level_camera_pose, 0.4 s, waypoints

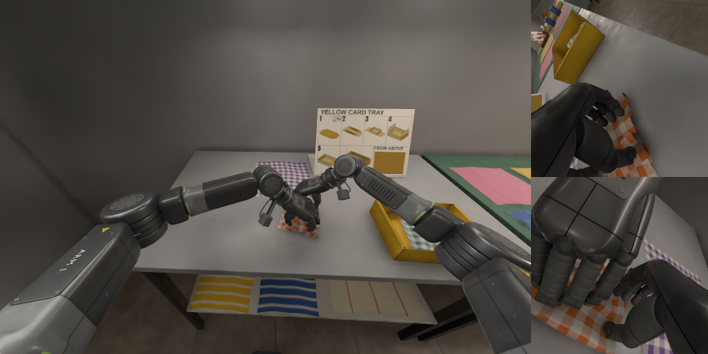R 143 498 444, -1 100 1, -97 -1 25, 38, tips 15 20 124, 21 72 125, 4 73 125, -12 74 121, -27 75 109. L 111 492 362, 5 98 20, -97 0 25, 45, tips 15 -17 124, 21 -78 125, 4 -77 125, -13 -77 122, -27 -79 109. Base. Head 2 34. Camera 1355, 0 62 78, 100 0 0
R536624361499600501403499525038t500500500i500500500m500500500r500500500l500500500 L528623340505598520403500525045t500500500i500500500m500500500r500500500l500500500 B500500500 E500500

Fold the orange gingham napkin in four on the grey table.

R536625361499600501403499525038i500501501m500501500 L512624345505598520403500525046t500501500 E499500
